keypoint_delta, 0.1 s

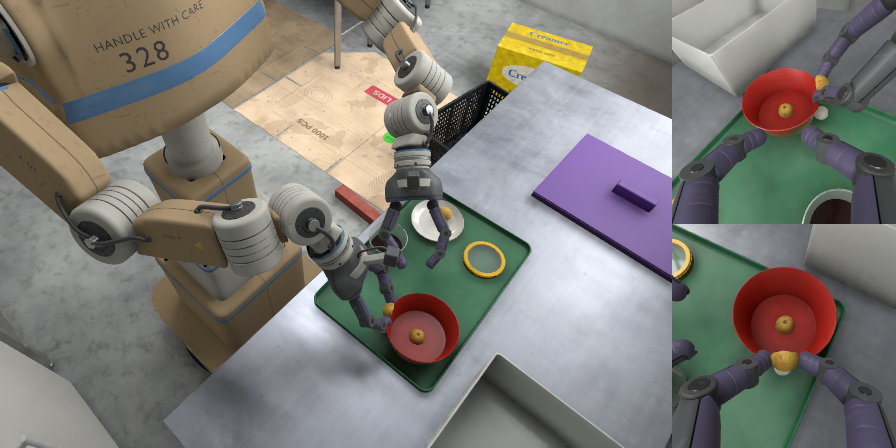R 85 654 294, 55 82 -18, -28 -2 -96, 20, tips 0 -18 146, 0 19 147. L 136 633 371, 4 57 -82, -99 14 4, 30, tips 0 23 146, 0 -23 147. Base. Camera 734, 1 82 57, 100 -1 0

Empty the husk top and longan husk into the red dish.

R519514492512486480521486508t500508497i500488496 L500500500496501500504499500t500500500i500500499 B500500500
